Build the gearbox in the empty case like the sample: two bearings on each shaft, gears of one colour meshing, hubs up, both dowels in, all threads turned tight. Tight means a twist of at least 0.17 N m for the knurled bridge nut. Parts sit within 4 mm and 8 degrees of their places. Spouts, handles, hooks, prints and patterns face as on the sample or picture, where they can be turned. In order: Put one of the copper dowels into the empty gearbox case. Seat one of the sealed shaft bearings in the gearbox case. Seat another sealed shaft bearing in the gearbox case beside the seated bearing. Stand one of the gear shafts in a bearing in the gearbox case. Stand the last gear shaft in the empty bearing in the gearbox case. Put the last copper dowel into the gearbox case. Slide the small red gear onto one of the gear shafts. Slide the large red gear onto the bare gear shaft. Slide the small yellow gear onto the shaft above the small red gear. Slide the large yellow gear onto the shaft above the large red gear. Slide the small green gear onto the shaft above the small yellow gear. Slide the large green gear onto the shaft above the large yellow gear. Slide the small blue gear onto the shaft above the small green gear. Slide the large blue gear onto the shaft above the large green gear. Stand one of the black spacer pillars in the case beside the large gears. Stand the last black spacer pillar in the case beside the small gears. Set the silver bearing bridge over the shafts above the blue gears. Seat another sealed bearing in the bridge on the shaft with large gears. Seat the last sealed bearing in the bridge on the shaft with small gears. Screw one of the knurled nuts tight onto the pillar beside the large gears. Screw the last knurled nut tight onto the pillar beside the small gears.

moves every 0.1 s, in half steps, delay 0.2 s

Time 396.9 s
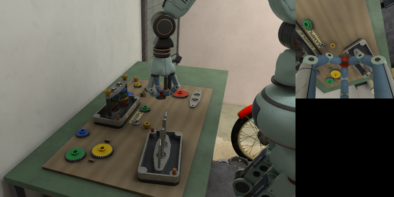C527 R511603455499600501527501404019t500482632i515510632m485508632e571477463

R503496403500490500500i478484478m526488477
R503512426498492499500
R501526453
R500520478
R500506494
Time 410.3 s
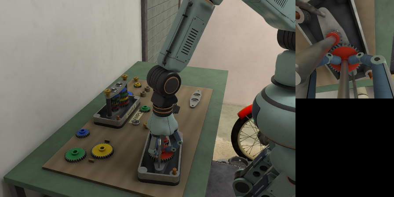C527 R510634418499600502545503411018t500482632i516508632m486508632e554499439

R502498501t500505497i492496495m507495496
Rt500499500i501500500m499500500
R500492500t500497500i503502500m497502500
R500468500t500495500i505503500m496503500
R500440500t500493500i506504500m493505500
R500414500m494503500
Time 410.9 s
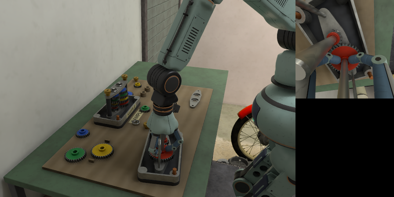C527 R510629418499600502545503411026t500478632i519510633m483510633e556497440

R499400502
R500402506i501501500
R499418515
R492438544500502500500
R488462577500504500500
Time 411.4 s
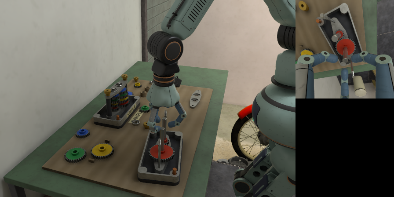C527 R510606419498600502545503411035t500474632i522512633m478513633e567483445

R484480599500506500500
R483490607500506500500
R484498609500506500500
R483500611
R483504611502504501500
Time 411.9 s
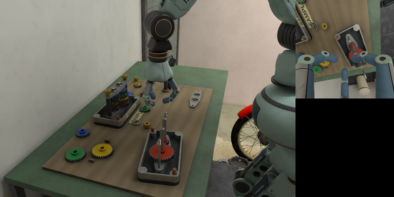C527 R506600445498600501541502409035t500474632i522512633m478513633e569478458

R482506609502506501500
R482508609500506500500
R484508609500506500500
R484510609502506501500
R484510609502506501500
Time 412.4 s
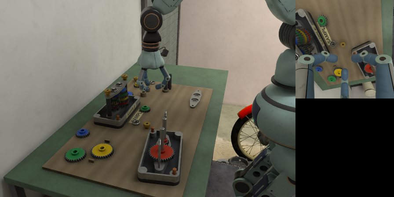C527 R501602476498600501536502407035t500474632i522512633m478513633e566481472

R484512609
R482512609502504501500
R482512609501506503500
R484512609499506502500
R484512609500506500500
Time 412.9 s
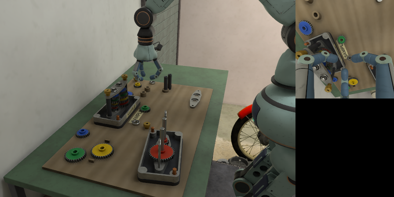C527 R496605506498600501532502405035t500474632i522512633m478513633e562488486

R482514609502506501500
R482516609502504501500
R484518608502504501500
R484522608501506503500
R483526607501506503500
